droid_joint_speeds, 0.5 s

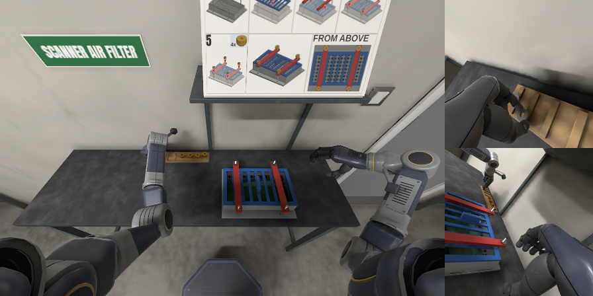R joints 63 38 -20 77 76 -106 -73, 453 -378 181, 21 31 -93, 53 76 38, 65, tips 15 7 124, 21 86 126, 4 87 125, -12 87 122, -28 89 109. L joints -2 38 15 57 -36 -68 49, 621 341 29, 0 0 -100, -58 -82 0, 8, tips 15 -31 124, 15 -62 125, 6 -45 63, -10 -42 57, -22 -41 51. Torso joints 686. Base. Head 0 49. Camera 112 -1 685, 66 0 -75, 0 -100 0

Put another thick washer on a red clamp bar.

[0.00, 0.00, 0.00, 0.00, 0.00, 0.00, 0.00, 0.33, 0.000, 0.000, 0.000, 0.000, 0.000, 0.000, 0.000, 0.000, 0.000, 0.000, 0.000, 0.000, 0.000, 0.000, 0.000, -0.06, -0.06, -0.01, 0.31, 0.09, -0.19, -0.20, 1.00, 0.000, 0.000, 0.000, 0.000, 0.000, 0.000, 0.000, 0.000, 0.000, 0.000, -0.002, -0.002, -0.001, -0.003, -0.001, 0.000, 0.000, 0.000, 0.000, 0.00, 0.00]
